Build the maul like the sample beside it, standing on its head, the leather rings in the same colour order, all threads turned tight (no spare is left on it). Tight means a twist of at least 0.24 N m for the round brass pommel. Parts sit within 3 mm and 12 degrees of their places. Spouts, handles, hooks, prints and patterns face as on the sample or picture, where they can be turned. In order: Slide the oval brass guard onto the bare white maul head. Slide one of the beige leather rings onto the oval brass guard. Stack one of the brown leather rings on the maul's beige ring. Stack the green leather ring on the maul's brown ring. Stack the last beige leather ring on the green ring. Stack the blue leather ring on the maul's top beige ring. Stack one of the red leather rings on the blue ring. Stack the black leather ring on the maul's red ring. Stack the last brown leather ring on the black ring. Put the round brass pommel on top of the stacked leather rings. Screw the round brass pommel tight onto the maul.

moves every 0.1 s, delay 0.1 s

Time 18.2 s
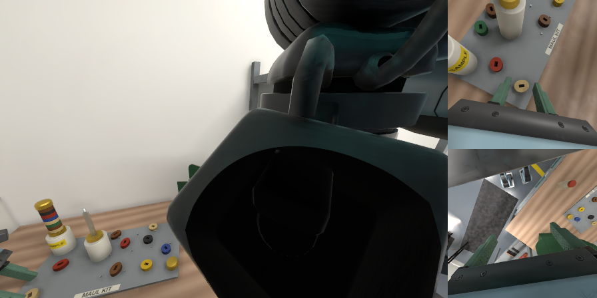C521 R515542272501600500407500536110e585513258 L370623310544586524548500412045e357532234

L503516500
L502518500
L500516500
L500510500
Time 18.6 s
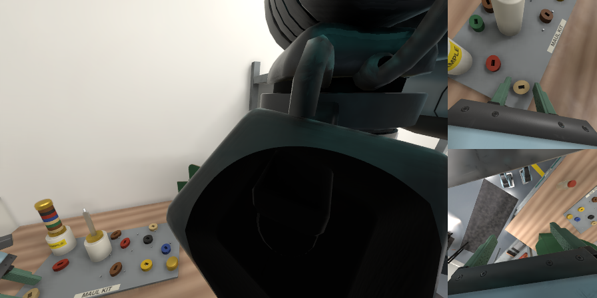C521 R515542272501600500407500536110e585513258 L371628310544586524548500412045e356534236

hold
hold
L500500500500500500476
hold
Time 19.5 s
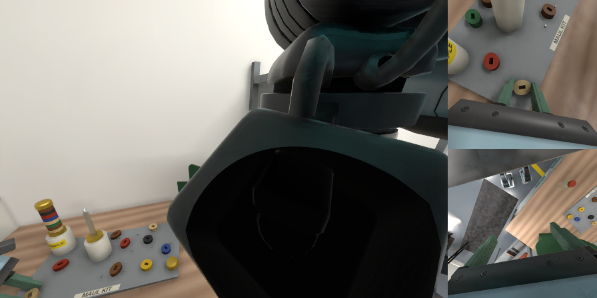C521 R515542272501600500407500536110e585513258 L371630310544586524548500412032e356535236

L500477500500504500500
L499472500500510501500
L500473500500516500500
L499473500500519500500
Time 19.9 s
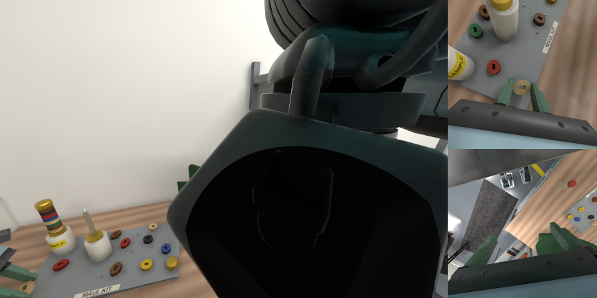C521 R515542272501600500407500536110e585513258 L370621310546587520539500408033e356533235

L500474500500519500500
L500474500500519500500
L500474500500519500500
L500474500500519500500
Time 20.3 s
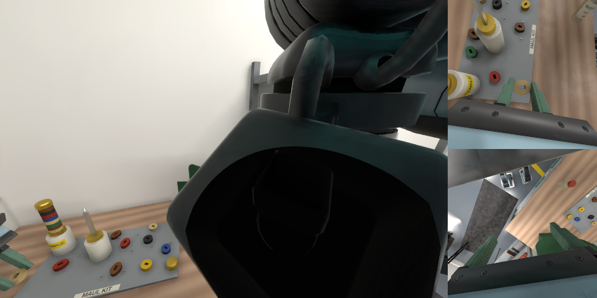C521 R515542272501600500407500536110e585513258 L371611310549587508515500401032e357532237

L500474500500519500500
L501474501500519500500
L502476502500519500500
L502477504500519500500e499508515
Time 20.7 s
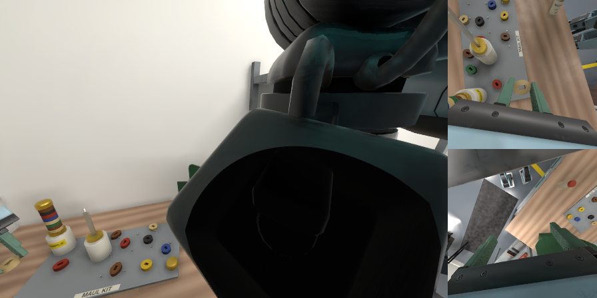C521 R515542272501600500407500536110e585513258 L371598311549587492483500401032e356532240

L503478506500519500500
L505480508500519500500
L507481510500519501500
L509483512500519501500
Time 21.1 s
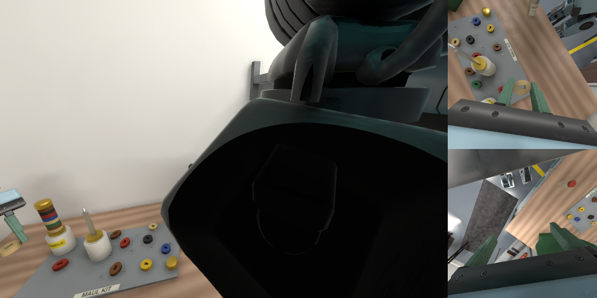C521 R515542272501600500407500536110e585513258 L373589313545587478456500410032e356535247

L510484515500519500500
L510486517499519500500e505514532
L511488517500518500500e506514533
L510491514500514500500e507506526
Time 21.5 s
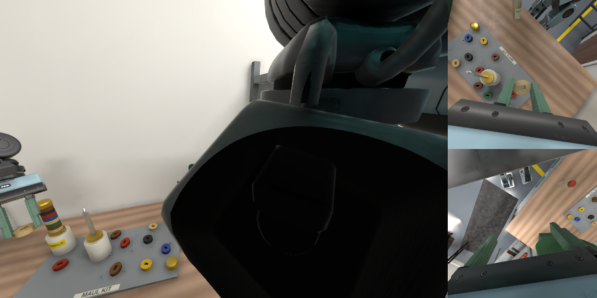C521 R515542272501600501407500536110e585513258 L376583319538587468435500424032e357541260

L507494510500510500500e507496518
L506496508500508500500e507491513
L506494508501508500500e507488513
L506495509500509500500e508489513
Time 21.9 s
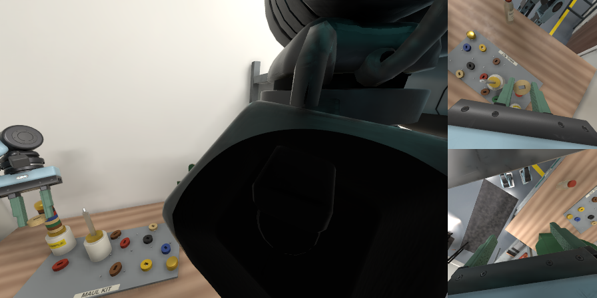C521 R515542272501600500407500536110e585513258 L380580324531587461422500438032e360541269

L507496511500510500500e510486515
L508496512500510500500e513480515
L509496512500512500500e517474516
L511497515500514500500e523470521
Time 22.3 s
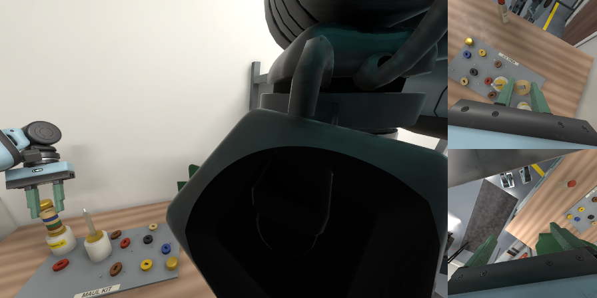C521 R515542272501600500407501536110e585513258 L383578329525587456413500450032e365534275

L513498518500517500500e529469525
L514500521500519500500e530477527
L514503521500519500500e527489526
L514505520500519499500e526494525
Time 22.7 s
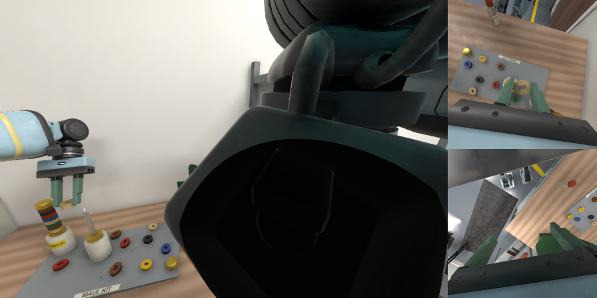C521 R515542272501600501407500536110e585513258 L389577337513586451403500474032e376523285

L514507519500518499500
L511505516501514500500
L508504512501510500500
L503502506500505500500
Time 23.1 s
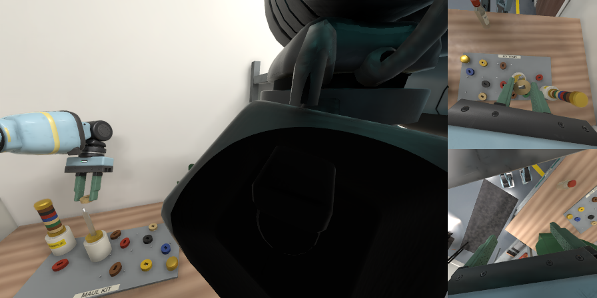C521 R515542272501600500407500536110e585513258 L394579344501587450400500498032e386521295

L501501502500502500500
hold
hold
hold
hold
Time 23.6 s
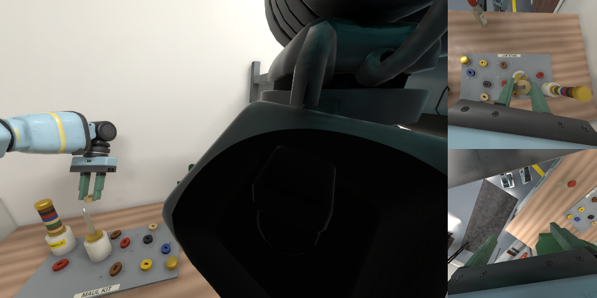C521 R515542272501600500407500536110e585513258 L395580346500587450400500501032e388521297

hold
L499500491500501500500
L499500483500502500500
L499500482500502500500
L500500487
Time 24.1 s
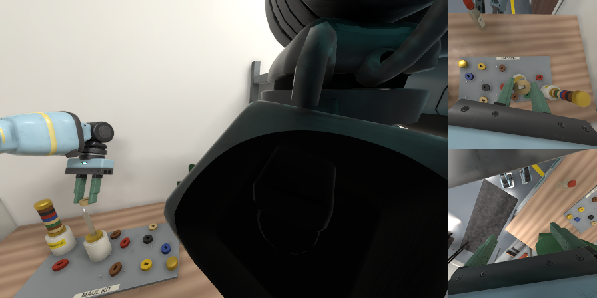C521 R515542272501600500407500536110e585513258 L394580341499587450400500503032e385520294

L500501493
L500503497
L500507498
L500510499
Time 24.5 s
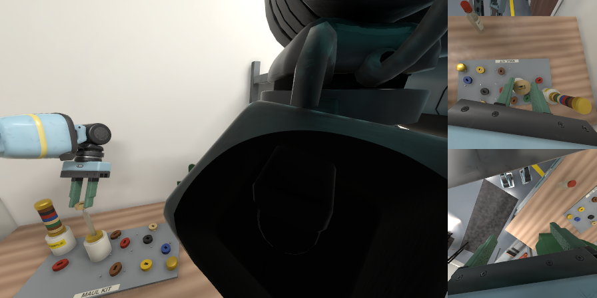C521 R515542272501600500407500536110e585513258 L394581338499586450400500503032e382521290

L500514500
L500516500
L500519500
L500523500
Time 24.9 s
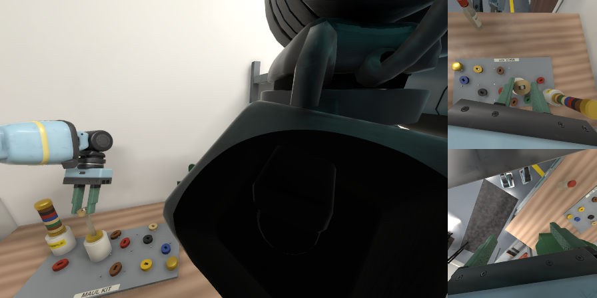C521 R515542272501600500407500536110e585513258 L394587338498586450400500504032e381523291

L500530500
L500535501
L500535501
L500530500
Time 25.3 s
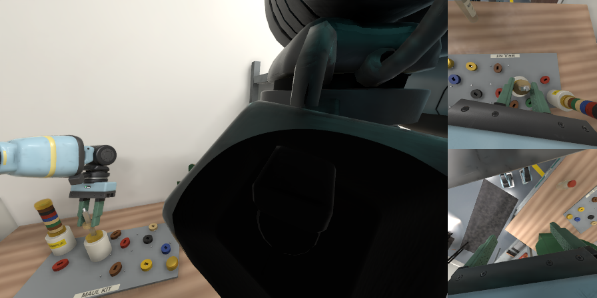C521 R515542272501600500407500536110e585513258 L394600338498586449400500504032e381527293

L500521500
L500513500501500500512
hold
L500501500
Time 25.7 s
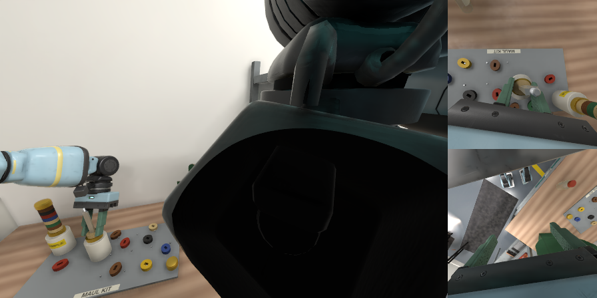C521 R515542272501600500407500536110e585513258 L394608338498587450400500504041e381531295

hold
hold
hold
L500496505500504500500
L501493510500508500500
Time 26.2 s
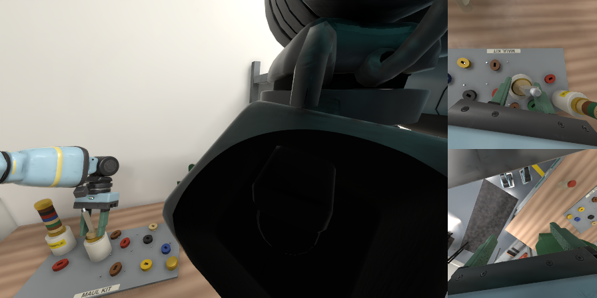C521 R515542272501600500407500536110e585513258 L394608338498587450400500504044e381531295

L504491512500513500500
L507491512500516500500
L510493508500518500500
L513496503500518500500
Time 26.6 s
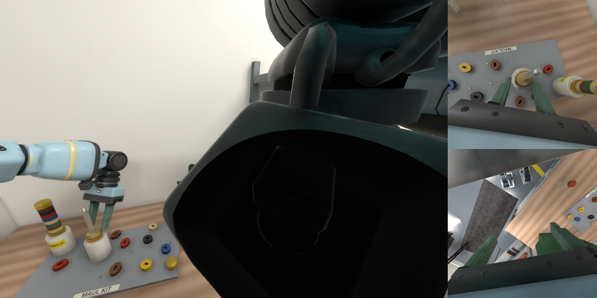C521 R515542272501600500407500536110e585513258 L396605342490587451402500521044e386529299

L517501496500518501500
L519504492501518501500
L522506489500518500500
L523507487500517500500
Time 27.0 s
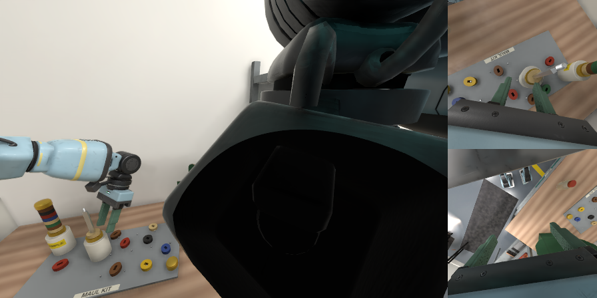C521 R515542272501600500407500536110e585513258 L403605341475587457413500549044e389526300

L523508485500517500500
L523508485500518500500
L520509486500518500500e509492502
L518510487500518499500
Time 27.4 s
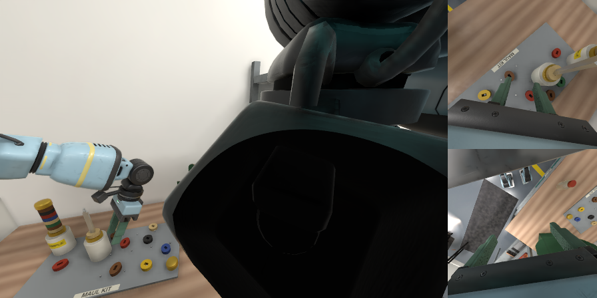C521 R515542272501600500407500536110e585513258 L412608335466586463427500568044e392523301

L514511488500517499500
L509512489500517500500
L504514490500517500500
L500515491500518500500
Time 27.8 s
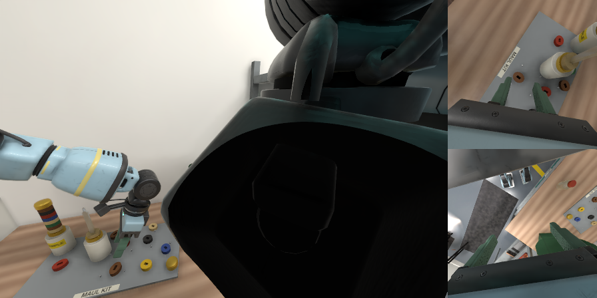C521 R515542272501600500407500536110e585513258 L419614329457586475450500586044e395521302

L495516493500518500500
L491516494500516500500
L490514496500513500500
L491511497500509500500
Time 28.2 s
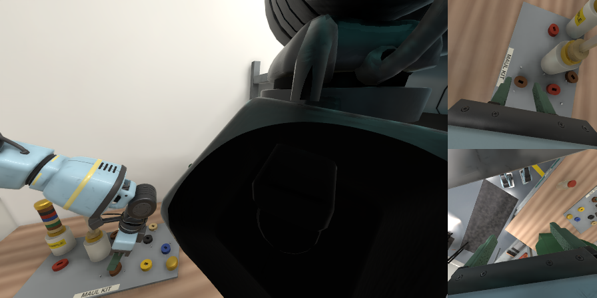C521 R515542272501600500407500536110e585513258 L416620326452586486473500596044e394522301

L494506499500505500500
hold
hold
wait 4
L500508499
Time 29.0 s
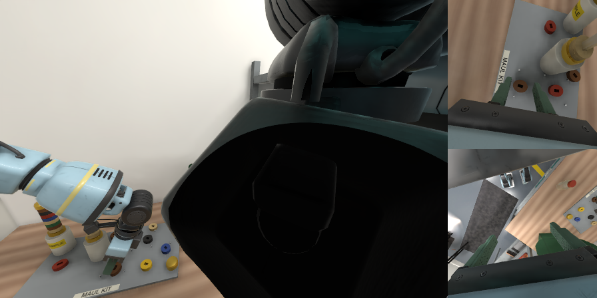C521 R515542272501600500407500536110e585513258 L414623326451587489479500598044e392524301

L499515499
L499518500
L500516501
L501509500
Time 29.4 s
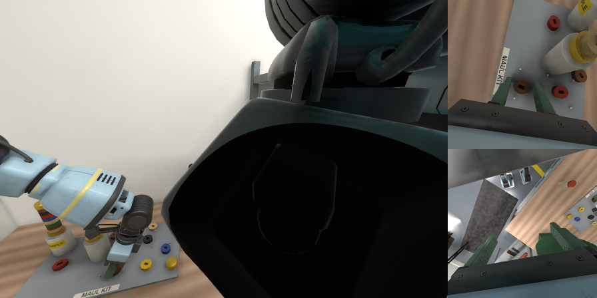C521 R515542272501600500407500536110e585513258 L414628326451586489479500598044e393526303

L500503500
hold
L500500500500500500477
hold
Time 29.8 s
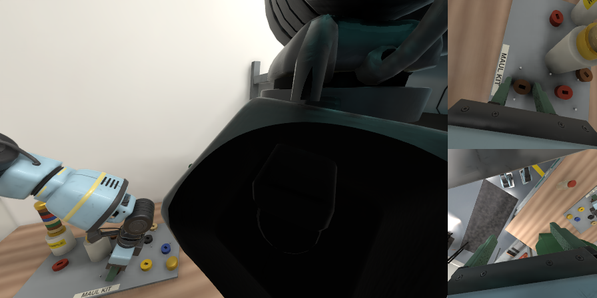C521 R515542272501600501407500536110e585513258 L414630326451586489479500598044e394527304

hold
hold
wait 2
L500489500501498500500
L500477500500496500500
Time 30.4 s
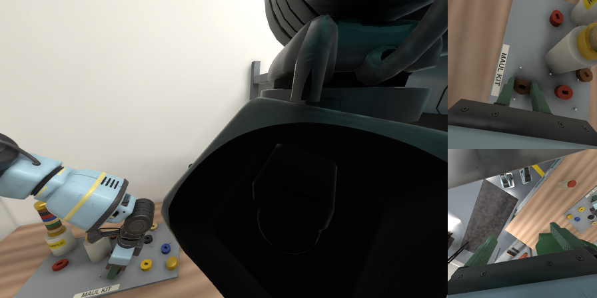C521 R515542272501600500407500536110e585513258 L414630326451586489479500598033e394527304

L500472500500490500500
L500473500500484500500
L500473500500481500500
L500473500499481500500
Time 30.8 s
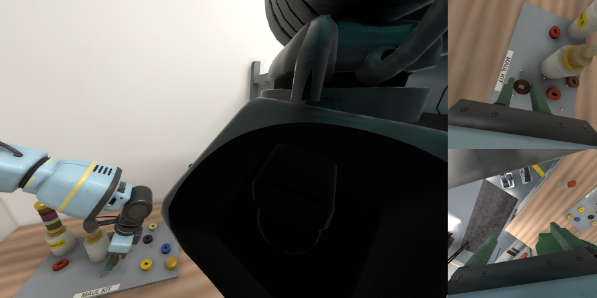C521 R515542272501600500407500536110e585513258 L414621326452587485469500595033e391523300

L500474500499481500500
L500474500500481500500
L500474500500481500500
L499474500500481500500
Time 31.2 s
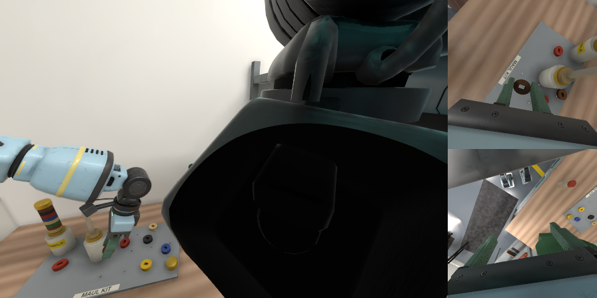C521 R515542272501600500407500536110e585513258 L414608326460587470441500580033e389520296

L499475500500481500500
L498476501500481500500
L497476502499481500500
L495477504499481500500
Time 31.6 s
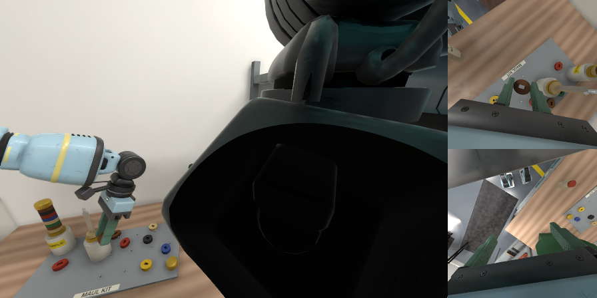C521 R515542272501600500407500536110e585513258 L414597326470587461420500560033e386517293

L494478505500481500500
L492479507500481500500
L490480508500481500500
L488482510499481500500
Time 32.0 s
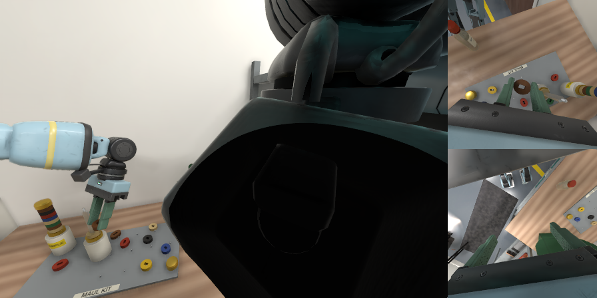C521 R515542272501600500407500536110e585513258 L411587329483587454406500535033e384516290

L486484511499481500500
L485486512500481500500
L484488513500481500500
L483491514500481501500
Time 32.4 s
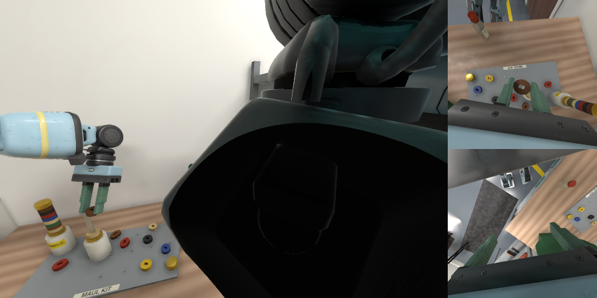C521 R515542272501600500407500536110e585513258 L406580333497587450400501507033e383516289

L483496514500481500500
L483499514500481500500
L483502514500481500500
L484504514500482500500
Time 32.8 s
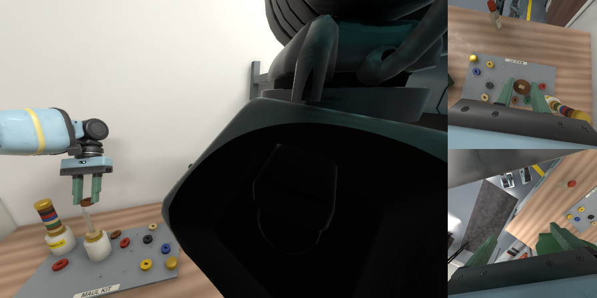C521 R515542272501600500407500536110e585513258 L398578339511587451402500478033e383519290

L486505511500486500500
L490505508500490500500
L495503505500494500500
L498501502
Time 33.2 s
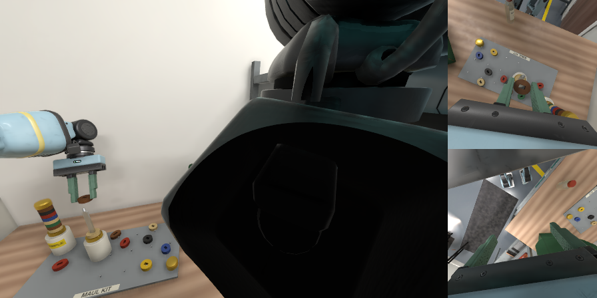C521 R515542272501600500407500536110e585513258 L393579344521587454409500459033e383522292

hold
hold
hold
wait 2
L505500492
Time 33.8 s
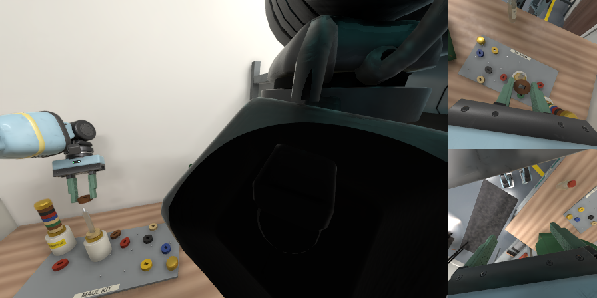C521 R515542272501600500407500536110e585513258 L392580345522587455410500456033e383523292

L508500485
L508500485
L505501489
L503502494e498496496
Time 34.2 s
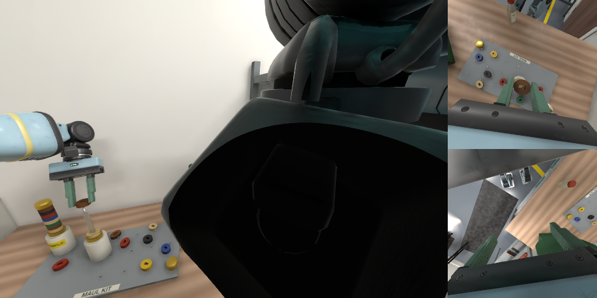C521 R515542272501600500407500536110e585513258 L394580340522587455410500456033e379522288

L502504497e500496498
L501507499e499501500
L500510500
L500513500
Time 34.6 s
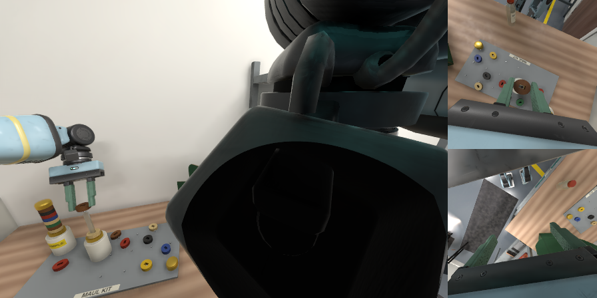C521 R515542272501600500407500536110e585513258 L395582338522587455410500456033e378521287

L500516500
L500518500
L500520501
L500527500
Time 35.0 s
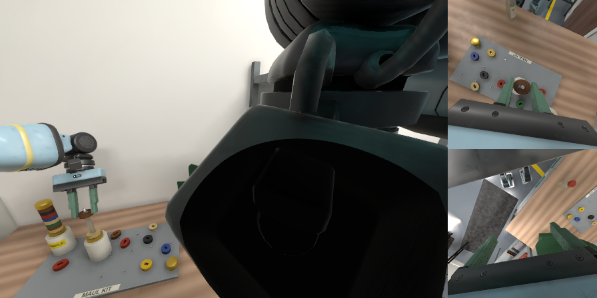C521 R515542272501600500407500536110e585513258 L395589338522587455410500456033e377524288

L500532500
L500531500
L500524501
L501517500
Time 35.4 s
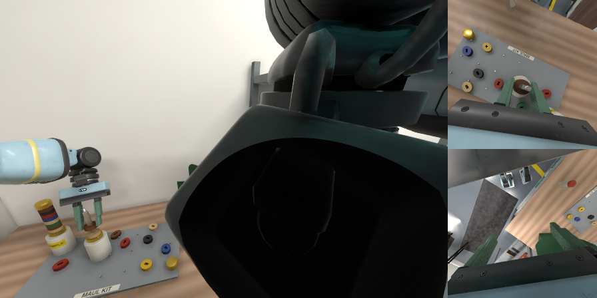C521 R515542272501600500407500536110e585513258 L395601338522586455410500456033e377529290

L501510500500500500512
L500504500
hold
L500500500
